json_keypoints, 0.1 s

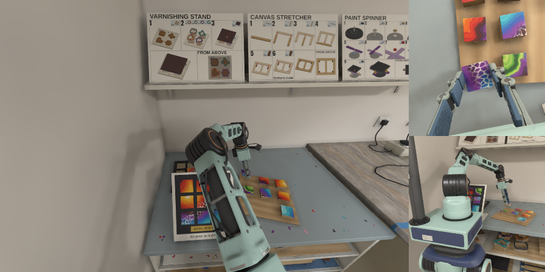R 630 -170 957, -4 -28 -96, -99 13 0, 51. Base. Camera 10 127 1585, 85 -8 -52, -9 -100 0
{"arm": {"points": [634.9, -136.2, 1071.8, 664.9, -174.7, 956.6, 594.9, -165.4, 956.9]}, "base": [0.0, 0.0, 0.000]}

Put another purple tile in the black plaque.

{"arm": {"points": [634.0, -114.8, 1080.5, 667.3, -145.9, 965.4, 606.7, -153.7, 966.2]}, "base": [-0.1, -0.2, 0.000]}
